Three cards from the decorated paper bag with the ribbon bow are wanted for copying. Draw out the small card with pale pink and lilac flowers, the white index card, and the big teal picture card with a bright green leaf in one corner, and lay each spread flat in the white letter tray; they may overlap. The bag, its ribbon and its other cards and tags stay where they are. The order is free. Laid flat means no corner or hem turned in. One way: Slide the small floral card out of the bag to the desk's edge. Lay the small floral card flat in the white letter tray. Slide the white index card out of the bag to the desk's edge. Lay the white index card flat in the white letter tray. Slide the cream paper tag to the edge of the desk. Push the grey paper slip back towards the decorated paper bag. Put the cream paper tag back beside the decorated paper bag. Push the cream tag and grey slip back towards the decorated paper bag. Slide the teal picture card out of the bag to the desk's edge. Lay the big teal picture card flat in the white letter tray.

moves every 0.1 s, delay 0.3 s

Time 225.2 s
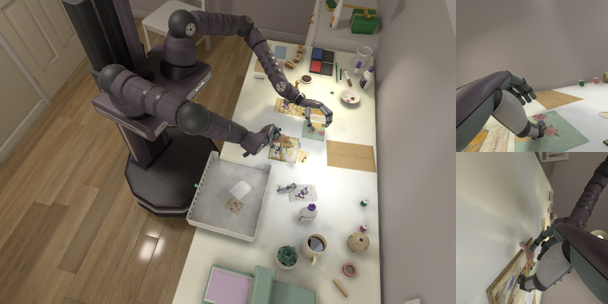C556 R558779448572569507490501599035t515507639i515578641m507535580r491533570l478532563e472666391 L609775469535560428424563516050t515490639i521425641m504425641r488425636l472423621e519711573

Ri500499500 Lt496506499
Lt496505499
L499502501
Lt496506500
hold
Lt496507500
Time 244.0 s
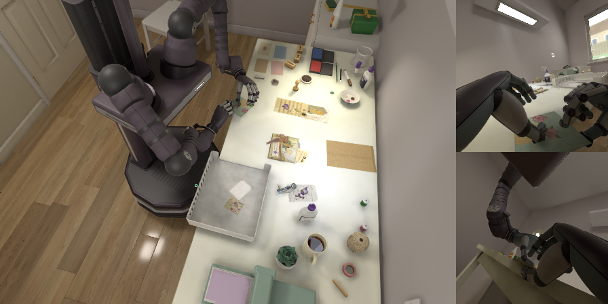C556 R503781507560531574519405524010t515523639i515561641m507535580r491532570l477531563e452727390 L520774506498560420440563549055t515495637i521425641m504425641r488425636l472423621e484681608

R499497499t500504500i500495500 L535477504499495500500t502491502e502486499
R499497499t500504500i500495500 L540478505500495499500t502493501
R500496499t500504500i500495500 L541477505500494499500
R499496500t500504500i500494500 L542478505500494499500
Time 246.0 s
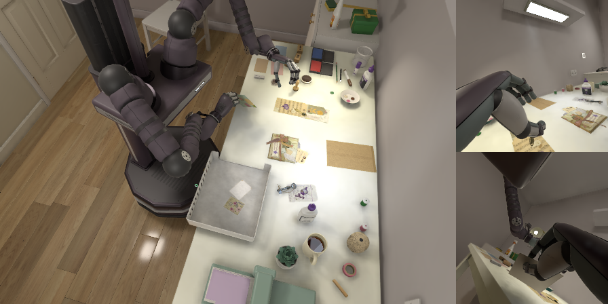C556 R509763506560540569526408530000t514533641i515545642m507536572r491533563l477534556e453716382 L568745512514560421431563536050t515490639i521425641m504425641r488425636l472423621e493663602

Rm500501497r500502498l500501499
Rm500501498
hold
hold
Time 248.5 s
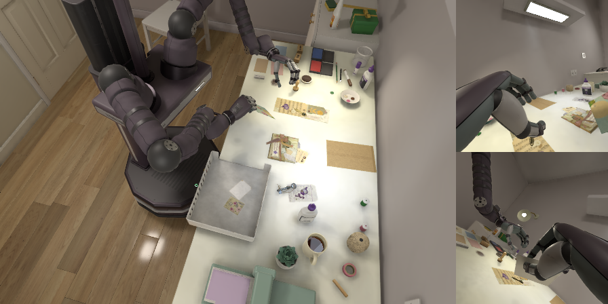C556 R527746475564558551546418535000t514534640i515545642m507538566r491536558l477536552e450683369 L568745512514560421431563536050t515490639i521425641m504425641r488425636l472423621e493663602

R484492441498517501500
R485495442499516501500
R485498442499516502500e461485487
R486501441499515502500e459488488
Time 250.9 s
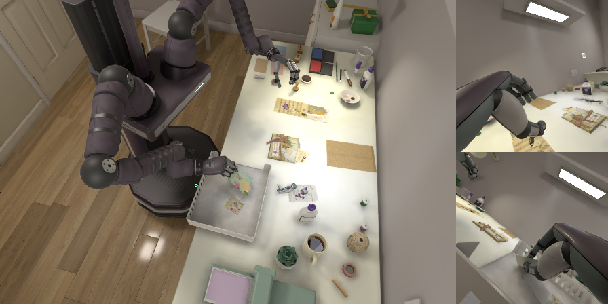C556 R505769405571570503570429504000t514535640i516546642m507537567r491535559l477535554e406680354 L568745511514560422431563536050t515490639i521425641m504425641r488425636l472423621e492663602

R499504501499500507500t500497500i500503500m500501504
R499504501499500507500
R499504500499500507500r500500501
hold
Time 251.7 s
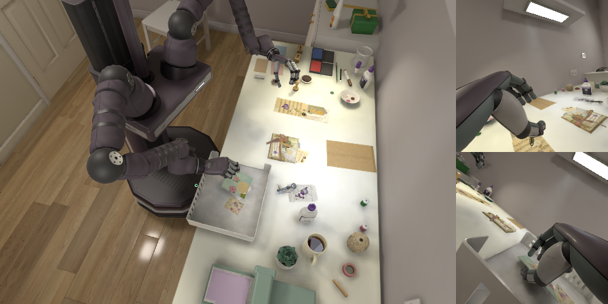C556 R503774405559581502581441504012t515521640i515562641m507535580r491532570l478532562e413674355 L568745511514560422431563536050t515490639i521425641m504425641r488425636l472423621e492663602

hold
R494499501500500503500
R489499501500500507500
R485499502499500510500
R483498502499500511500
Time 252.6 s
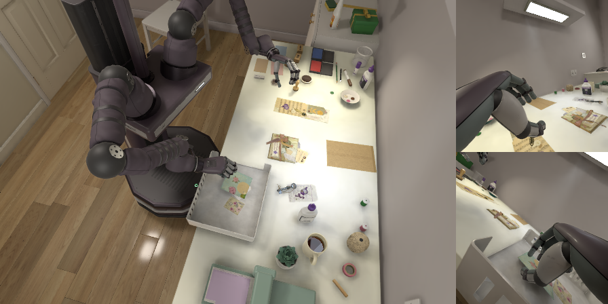C556 R500774406552585502585448504012t515521640i515562641m507535580r491532570l478532562e415667356 L568745511514560422431563536050t515490639i521425641m504425641r488425636l472423621e492663602

R498468499500501495500e484480501
R500469499500501493500
R502473499501501493500t500498500i500502500e462505493
R506472498501501492500t500494500i500506500e435530489
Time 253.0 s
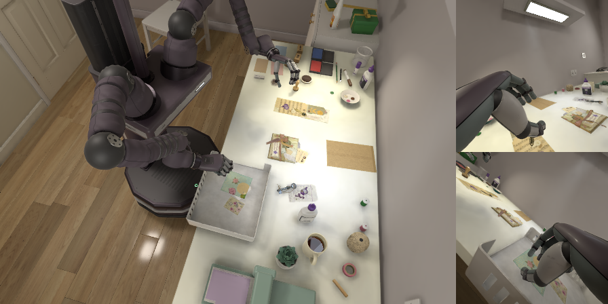C556 R495770407545589502589455504012t515521640i515562641m507535580r491532570l478532562e416658358 L568745511514560422431563536050t515490639i521425641m504425641r488425636l472423621e492663602

R510467496501502490500t500499500i500502500e418550490
R515462492500502487500t500491500i500509500e423551495
R519459490500502485500t500498500i500503500e443540500
R522459490500502485500t500488500i500511500e466529502
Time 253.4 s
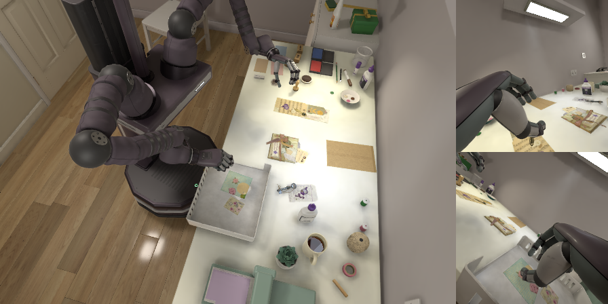C556 R496762406550586501586450503014t515520640i515564641m507535580r491532570l478532562e405658356 L568745512514560421431563536050t515490639i521425641m504425641r488425636l472423621e493663602

R523460491501502485500t500494500i500504500
R523460492501503485500t500489500i500510500
R522461492501503485500t500491500i500508500
R518468494500502488500i500507500
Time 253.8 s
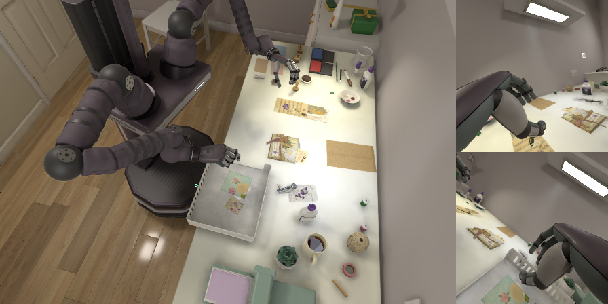C556 R501750404561579500579439501024t515514640i515571641m507535580r491532570l478532562e385671356 L568745511514560421431563536050t515490639i521425641m504425641r488425636l472423621e493663602

R511480496500501492500
hold
hold
R499499500
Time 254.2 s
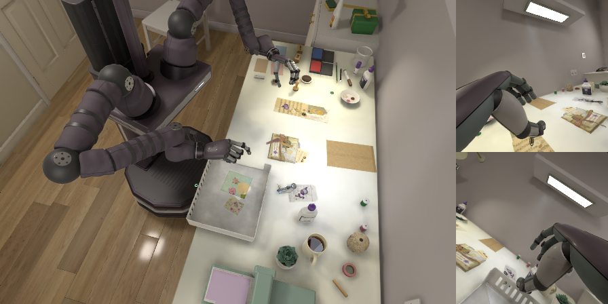C556 R511735401574567498567426499044t515500640i515583641m507535580r491532570l478532562e382676356 L568745511514560422431563536050t515490639i521425641m504425641r488425636l472423621e493663602

hold
hold
hold
R498500501
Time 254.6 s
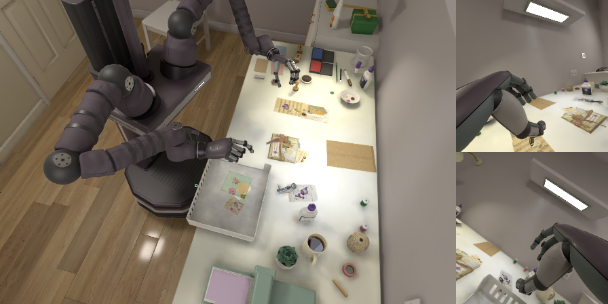C556 R512733400576564498564423499045t515499640i515584641m507535580r491532570l478532562e382677356 L568745511514560422431563536050t515490639i521425641m504425641r488425636l472423621e493663602

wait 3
R500500502499499500500i500501500
R504502509494495501500
R508504517488491502500t500499500i500502500
R511506523484488503500
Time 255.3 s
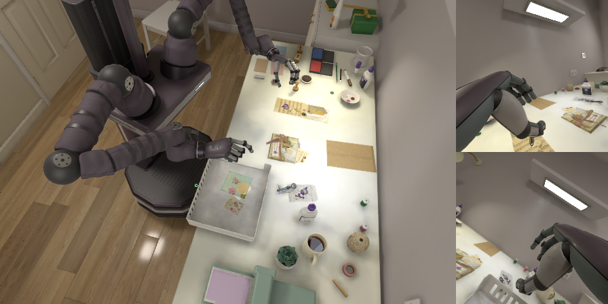C556 R512733401576564498564423499045t515499640i515584641m507535580r491532570l478532562e382677356 L568745511514560422431563536050t515490639i521425641m504425641r488425636l472423621e493663602

R513507526482486504500t500498500i500502500
R513508526482486504500
R513507527482486504500t500498500i500502500e541478501
R512508527482486503500i500501500e542477503
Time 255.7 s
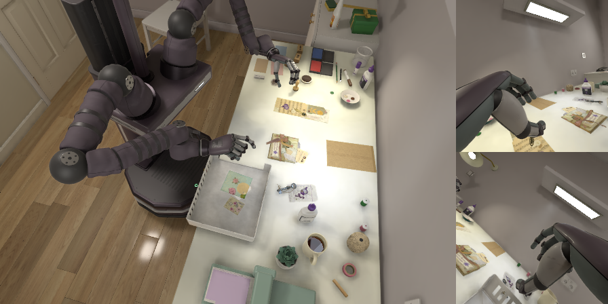C556 R515734406575566497566426515047t515498640i515586641m507535580r491532570l478532562e388674355 L568745511514560422431563536050t515490639i521425641m504425641r488425636l472423621e493663602

R512507527482486503500t500498500i500501500e544476506
R512508526481486503500i500501500e546473509
R513508527481486504500i500502500e547473512
R513509526481485504500e546472515
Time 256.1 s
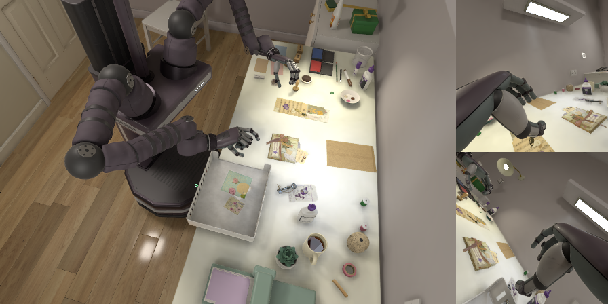C556 R519737414573569495565435540050t515496640i515588641m507535580r491532570l478532562e401667355 L568745511514560422431563536050t515490639i521425641m504425641r488425636l472423621e493663602

R512510525482486504500t500499500
R512512525482486504500i500501500
R513515525482486504500
R515521527483487504500
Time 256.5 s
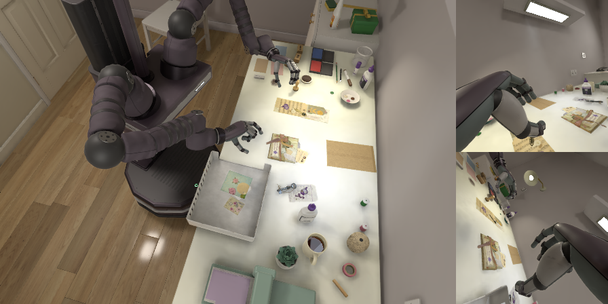C556 R524741423570571492559449563052t515495640i515589641m507535580r491532570l478532562e417658357 L568745511514560422431563536050t515490639i521425641m504425641r488425636l472423621e493663602

R517528528484487503500
R518534528485488503500
R518538527485488503500
R518540527485489503500
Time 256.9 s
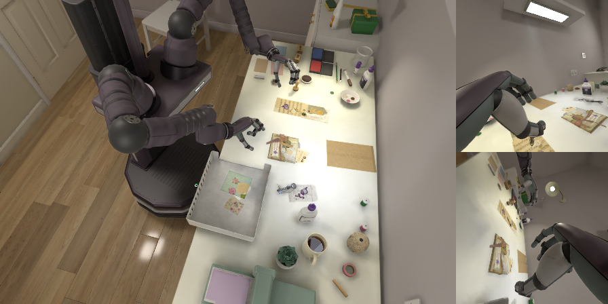C556 R529747431569572488550466580053t515494640i515590641m507535580r491532570l478532562e433651364 L568745512514560422431563536050t515490639i521425641m504425641r488425636l472423621e493663602

R518541526485489503500e550511536
R518541526485489503500
R517541524485489503500
R514537520488491502500
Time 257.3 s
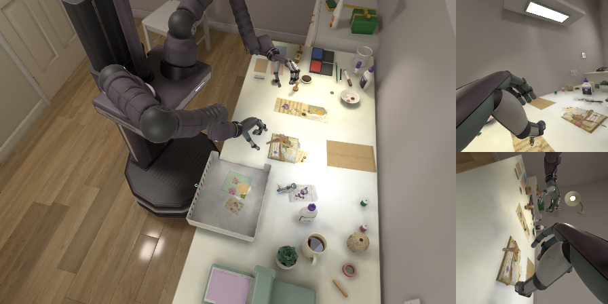C556 R536759440568572485539482590053t515494640i515590641m507535580r491532570l478532562e451652374 L568745512514560422431563536050t515490639i521425641m504425641r488425636l472423621e493663602

R510531513492493502500
R506526507496496501500
R504521502
R504514500
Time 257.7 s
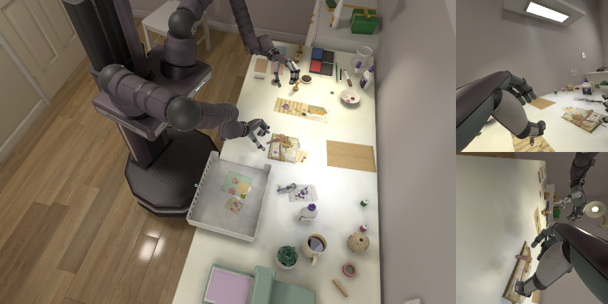C556 R542773447567572482529498596053t515494640i515590641m507535580r491532570l478532562e466657387 L568745512514560422431563536050t515490639i521425641m504425641r488425636l472423621e492663602

R505506499
R506501498
R507500498
R508500497t501499499
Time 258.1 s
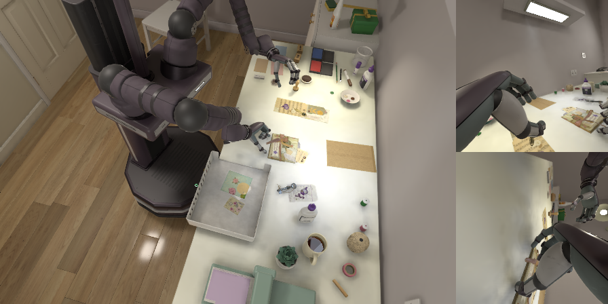C556 R544779448567572482526500597053t515494640i515590641m507535580r491532570l478532562e470662390 L568745512514560422431563536050t515490639i521425641m504425641r488425636l472423621e492663602

R507500498
R507500498
R507500498t501500500
R505500498
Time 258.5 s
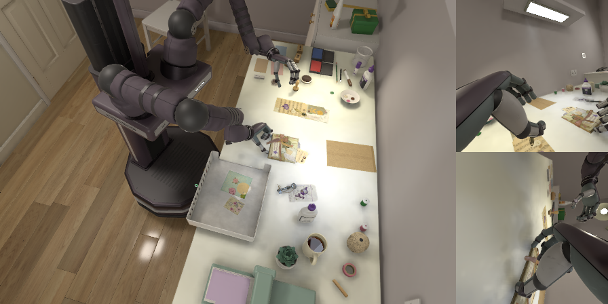C556 R546780447567572482526500597054t514494639i515590640m507535580r491532570l478532562e471663390 L568745512514560421431563536050t515490639i521425641m504425641r488425636l472423621e493663602

hold
R501500499i501499500
hold
hold
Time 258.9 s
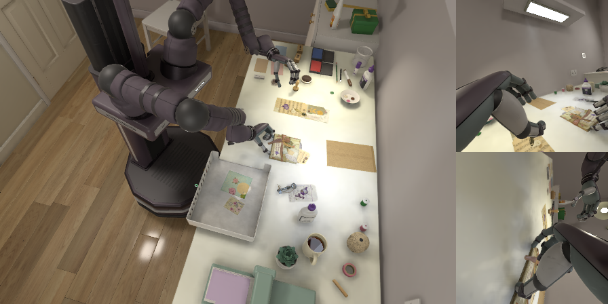C556 R548780447567572482526500597054t515493639i515590640m507535580r491532570l478532562e471663391 L568745512514560421431563536050t515490639i521425641m504425641r488425636l472423621e493663602

Rt501501501
R497499500t502501501
R493497501
R488490502
R486481503i501500501e495482499
R486471503t500500499i500501500e492474499
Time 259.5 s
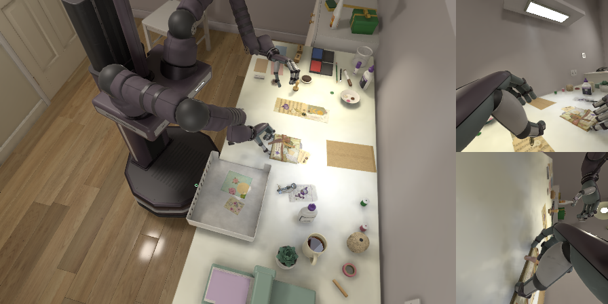C556 R548779447567572482526500597054t515493640i515590640m507535580r491532570l478532562e471663391 L568745512514560421431563536050t515490639i521425641m504425641r488425636l472423621e493663602

R487466502t499500500e491469501
R487462502i499500500e489464502
R486459502e487461504
R485456503e484458505
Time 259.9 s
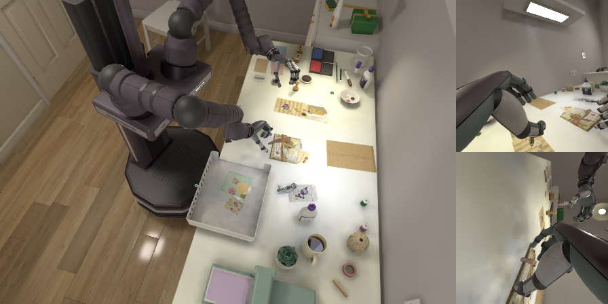C556 R545775448567572482526500597053t516494640i516590641m507535580r491532570l478532562e470658390 L568745512514560421431563536050t515490639i521425641m504425641r488425636l472423621e493663602

R484454504e482457506
R484453504e479455507
R484453503e477457508
R487462503e480465507
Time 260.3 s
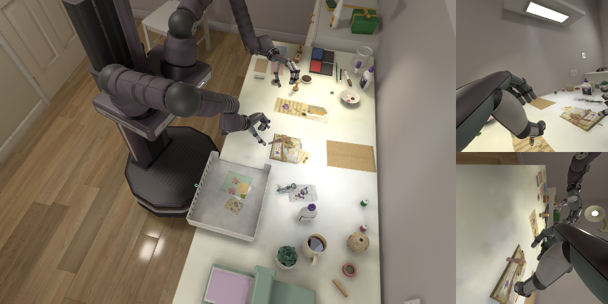C556 R541762449567572482526500597054t516494640i515590641m507535580r491532570l478532562e465646391 L568745512514560421431563536050t515490639i521425641m504425641r488425636l472423621e493663602

R492475502e487478505
Re495490503
hold
hold
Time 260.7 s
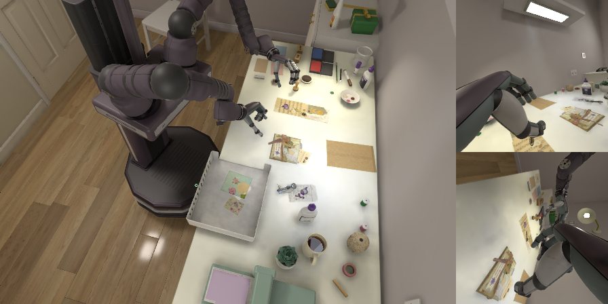C556 R536747450567572482526500597054t516494640i515590641m507535580r491532570l478532562e458632393 L568745512514560421431563536050t515490639i521425641m504425641r488425636l472423621e493663602

hold
hold
hold
R498499499
